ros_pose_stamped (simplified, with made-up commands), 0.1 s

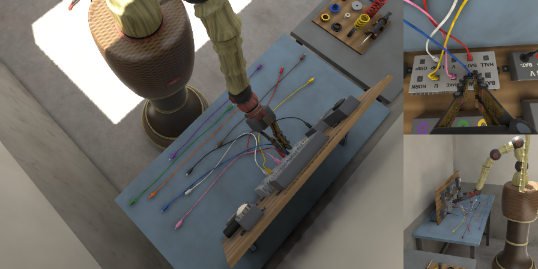R 665 211 137, 86 19 -48, -21 98 1, 11. Base. Camera 679 -135 1046, -25 12 -96, 55 83 -4
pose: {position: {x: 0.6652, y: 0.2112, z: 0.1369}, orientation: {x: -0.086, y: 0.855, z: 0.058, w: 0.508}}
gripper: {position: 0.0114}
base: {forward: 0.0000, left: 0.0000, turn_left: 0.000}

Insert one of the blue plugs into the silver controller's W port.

pose: {position: {x: 0.6660, y: 0.2106, z: 0.1358}, orientation: {x: -0.088, y: 0.855, z: 0.059, w: 0.507}}
gripper: {position: 0.0236}
